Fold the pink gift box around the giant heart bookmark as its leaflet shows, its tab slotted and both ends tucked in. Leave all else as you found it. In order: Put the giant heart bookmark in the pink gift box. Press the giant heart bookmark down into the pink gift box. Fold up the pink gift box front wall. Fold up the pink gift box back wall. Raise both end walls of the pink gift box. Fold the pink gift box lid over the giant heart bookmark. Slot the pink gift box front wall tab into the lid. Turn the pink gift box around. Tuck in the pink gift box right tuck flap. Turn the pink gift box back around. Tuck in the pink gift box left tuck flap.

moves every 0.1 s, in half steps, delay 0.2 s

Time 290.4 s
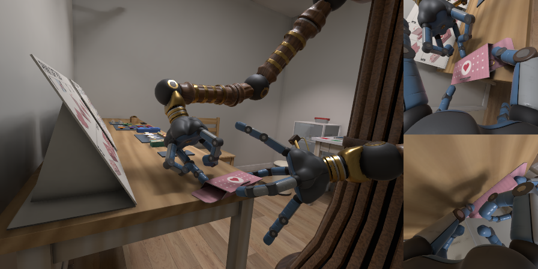C509 R504552378543580458557440444015t500500679i535500632m500535632r466500632e557482469 L532552372410534526531510595132t500576679i646500657m500425679r354500657e671485295

R489486457517500517500 L499510503503504497500t500505499
R507488455515500518500 L496510501501506497500
R521492458515500518500 L496508501499508498500
R530500466515500518500 L498506501497508499500t500503500
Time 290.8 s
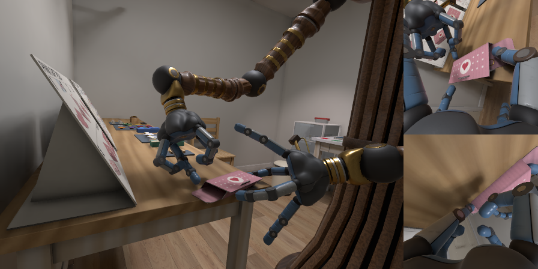C509 R500549370533589467562454437015t500500679i535500632m500535632r466500632e553479464 L532553373411535529532504594133t500577679i646500657m500425679r354500657e670485295

R531506474514500516500 L499506503496508500500t500502500
R527512481513500512500 L499506503494506500500
R516514490507500508500 L501508502492506501500t500502500
R508514497 L501508502
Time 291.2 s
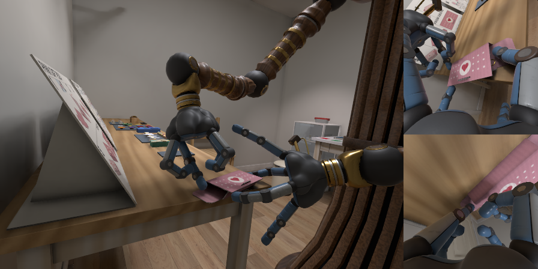C509 R505550363522595478567469433015t500500679i535500632m500535632r466500632e555480460 L531553373413535534537503593133t500577678i646500657m500425679r354500657e668484293

R503512501 L501508502492504501500t500502500
R503512501 L501508502490506502500t500501501
Rt500498500 L498508501490508502500m500499500
R504508500t500498501 L498508501492508501500
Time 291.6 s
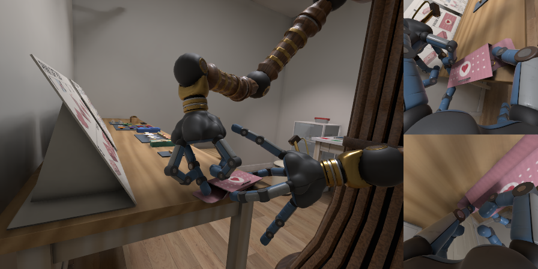C509 R506553363520596480568472432012t500503678i535500632m500535632r466500632e555480460 L530553373414535536540504592132t500577678i646500657m500425679r354500657e667484292

Rt500496502 L496508501492508501500m502500501
Rt500493503 L496508501490508502500
Rt500493504 L497508503490508502500m504501501
Rt500492504 L497508503490510502500t500501500m506502501
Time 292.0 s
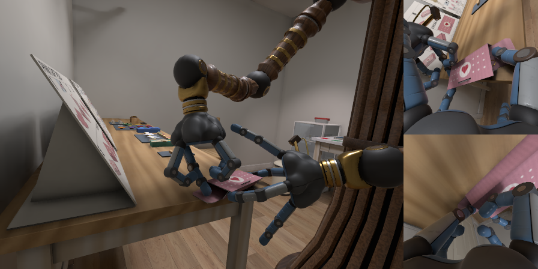C509 R506553363520596480568472432010t500505676i535500632m500535632r466500632e555480460 L530553373415536539543504590134t500577679i646500657m496423678r354500657e666483291

Rt500493504 L496508501490510502500m506502500
Rt500491505 Lt500501500
Rt500493504 L499508503
Rt500492505 Lm507502501
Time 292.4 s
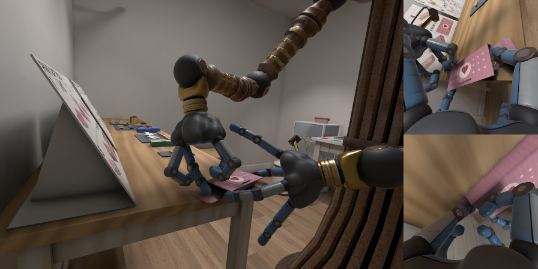C509 R506553362520596480568472432012t500503677i535500632m500535632r466500632e555480460 L529553373416536542546504589134t500577679i646500657m497423679r354500657e664482290

Rt500491505 Lm508503501
Rt500490505
Lt500500499
Rt500489505 L499508503488510502500m508503501
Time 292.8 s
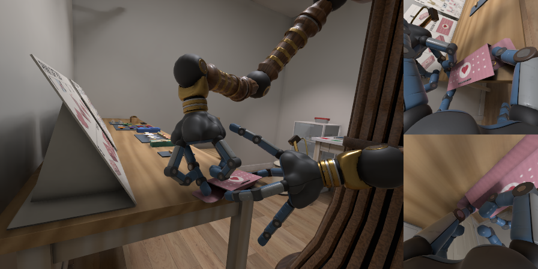C509 R506553362520596480568472432012t500503677i535500632m500535632r466500632e555480460 L529553373416536541546504589134t500577679i646500657m498423679r354500657e664482290

Rt500489506 L497506503488512502500t500499500m509504500
Rt500489506 L497508503
L498508505491510503500
Rt500488505 L498508505491512503500m510504500
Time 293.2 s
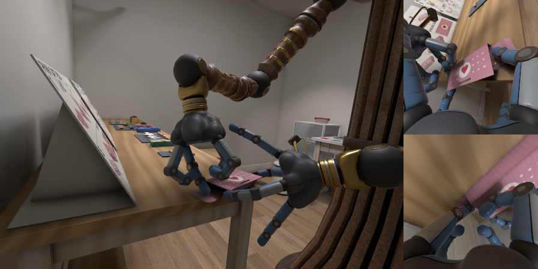C509 R506552363520596479568472432013t500502678i535500632m500535632r466500632e555480460 L529553373417536543548504588134t500577678i646500657m498423679r354500657e663481289

Rt500488505 L496508506
hold
L499508503490506502500
Rt500490505 L501508502m503504500
